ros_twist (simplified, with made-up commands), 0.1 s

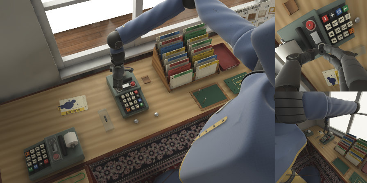R 736 -175 144, -1 1 -100, -51 86 1, 12, tips 0 -18 176, 15 17 178, -15 17 178. Base. Camera 177 454 1357, 30 -45 -84, -80 -60 3

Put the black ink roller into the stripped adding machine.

twist: {linear: {x: -0.004, y: -0.007, z: -0.004}, angular: {x: 0.00, y: 0.00, z: 0.00}}
gripper: {position: 0.000}
thumb: {thumb_x: 0.000, thumb_y: 0.000, thumb_z: 0.000}
index: {index_x: 0.000, index_y: 0.000, index_z: 0.000}
middle: {middle_x: 0.000, middle_y: 0.000, middle_z: 0.000}
cmd_vel: {linear: {x: 0.000, y: 0.000}, angular: {z: 0.00}}
